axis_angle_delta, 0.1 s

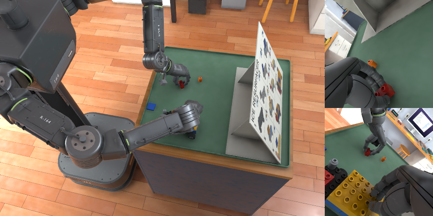R 589 -38 91, 0 1 -100, 2 100 1, 8, tips 12 29 104, 20 49 106, 5 50 105, -8 33 55, -18 33 50. L 517 157 22, 0 1 -100, -87 -50 0, 12, tips 13 -25 104, 20 -50 105, 5 -50 105, -8 -34 55, -18 -33 49. Base. Camera 691 -512 958, -21 48 -85, 97 24 -10

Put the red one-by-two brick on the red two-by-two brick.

right position: 0.0 0.0 -0.1; gripper: 0.9; thumb: 0.0 0.0 0.0; index: 0.1 0.2 0.0; middle: 0.0 0.1 0.0; ring: 0.0 0.0 0.1; little: 0.0 0.0 0.0
left position: 0.1 0.0 0.1; gripper: 0.0; thumb: 0.2 -1.7 -0.6; index: -0.1 0.8 -0.3; middle: 0.0 0.8 -0.4; ring: 0.0 0.0 -0.3; little: 0.1 0.0 -0.2
base: 0.0 0.0 0.0
